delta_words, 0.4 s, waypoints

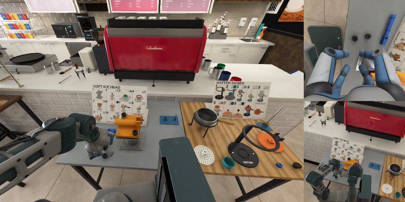R -240 567 311, 0 98 21, 60 -17 78, 45, tips 0 -32 157, 32 0 157, 0 32 158, -32 0 157. Base. Head -98 39. Camera 723, 0 64 77, 100 0 0

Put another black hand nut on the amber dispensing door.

R left 35 down 50 away 8 ccw 29 tipright 4 close 1t500500500i500500500m500500500r500500500 B500500500
